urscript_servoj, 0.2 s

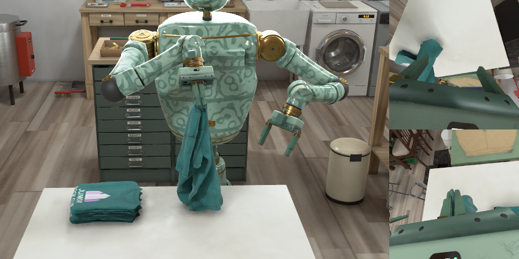R joints 78 20 -61 127 96 -141 125, 462 -42 1205, 71 14 -69, 19 -98 0, 5. L joints 5 59 -14 137 85 -83 20, 359 221 1002, 35 -44 -82, 78 63 0, 110. Torso joints 404. Base. Camera 2116 -125 1803, -92 4 -38, 4 100 1
servoj([1.3595, 0.3537, -1.0622, 2.2089, 1.6677, -2.4692, 2.1903]) # right
rq_move(244) # right
servoj([0.0852, 1.0294, -0.2494, 2.3998, 1.4868, -1.4414, 0.3508]) # left
rq_move(0) # left
set_torso([0.404])
set_base([0.000, 0.000, 0.0000])

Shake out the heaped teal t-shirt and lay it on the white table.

servoj([1.3826, 0.3512, -0.9836, 2.2315, 1.6525, -2.4454, 2.0977]) # right
rq_move(247) # right
servoj([0.0878, 1.0316, -0.2488, 2.4026, 1.4893, -1.4434, 0.3546]) # left
set_torso([0.403])
